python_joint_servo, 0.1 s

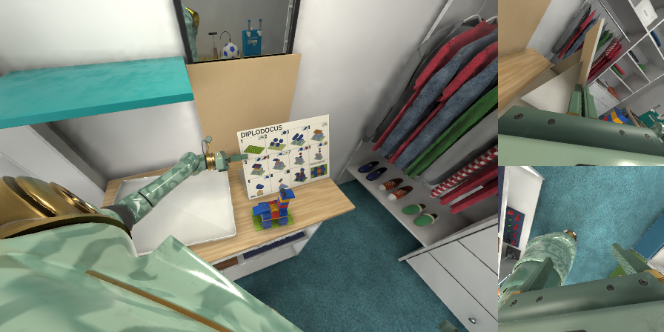R joints -15 -2 19 118 141 124 119, 246 -329 -4, 0 0 -100, 0 -100 0, 110. L joints 7 37 -4 83 141 -51 -51, 522 309 177, 73 -68 -7, -57 -66 49, 3. Torso joints 409. Base. Head 31 47. Camera 111 41 646, 58 35 -73, 51 -86 0
right.servo_j([-0.254, -0.038, 0.327, 2.058, 2.459, 2.161, 2.078])
right.gripper.move(0.110)
left.servo_j([0.117, 0.650, -0.075, 1.452, 2.459, -0.887, -0.887])
left.gripper.move(0.003)
torso.move(0.409)
base.move(0.000, 0.000, 0.000)
head.move(0.540, 0.821)

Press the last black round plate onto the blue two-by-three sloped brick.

right.servo_j([-0.254, -0.038, 0.326, 2.058, 2.458, 2.161, 2.079])
left.servo_j([0.033, 0.661, -0.026, 1.519, 2.456, -0.863, -0.901])
left.gripper.move(0.000)
head.move(0.538, 0.821)
